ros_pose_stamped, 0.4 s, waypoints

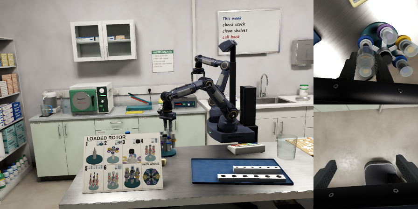R 171 -494 423, 1 -28 -96, -100 -4 0, 110. L 555 442 193, 0 0 -100, 72 -69 0, 31. Base. Camera 662 2105 690, -2 -98 -19, -100 3 -4
right_pose: {position: {x: 0.1708, y: -0.4942, z: 0.4225}, orientation: {x: 0.713, y: -0.687, z: 0.099, w: 0.098}}
right_gripper: {position: 0.1100}
left_pose: {position: {x: 0.5549, y: 0.4421, z: 0.1927}, orientation: {x: 0.921, y: 0.391, z: -0.001, w: 0.000}}
left_gripper: {position: 0.0310}
base: {forward: 0.0000, left: 0.0000, turn_left: 0.000}

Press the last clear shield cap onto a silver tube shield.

right_pose: {position: {x: 0.1700, y: -0.4939, z: 0.4227}, orientation: {x: 0.713, y: -0.687, z: 0.099, w: 0.098}}
left_pose: {position: {x: 0.5559, y: 0.4415, z: 0.1834}, orientation: {x: 0.921, y: 0.390, z: 0.001, w: 0.002}}
left_gripper: {position: 0.0000}
base: {forward: 0.0000, left: -0.0002, turn_left: 0.000}
